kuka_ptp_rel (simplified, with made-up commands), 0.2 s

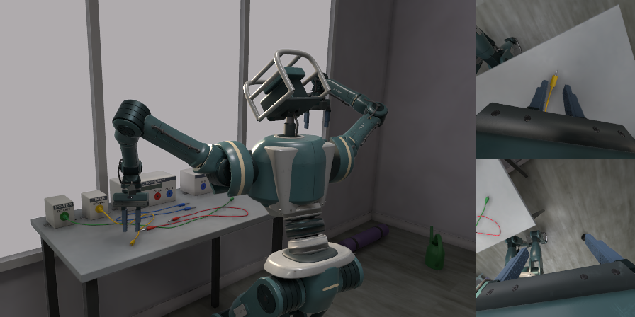R joints 165 62 -135 89 -61 115 -160, 361 -421 365, 0 0 -100, 0 -100 0, 110. L joints -11 124 -19 118 110 -63 171, 284 459 59, -22 10 -97, 45 89 -1, 31. Torso joints 274. Base. Camera -911 749 562, 84 -50 -21, -51 -86 2

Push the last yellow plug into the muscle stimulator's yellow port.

R: PTP_REL {A1 0.08, A2 0.13, A3 -0.01, A4 0.29, A5 -0.03, A6 -0.05, A7 0.17}
L: PTP_REL {A1 -3.86, A2 4.92, A3 -2.08, A4 0.18, A5 4.48, A6 7.24, A7 0.83}
SET_torso({t1 1.1})
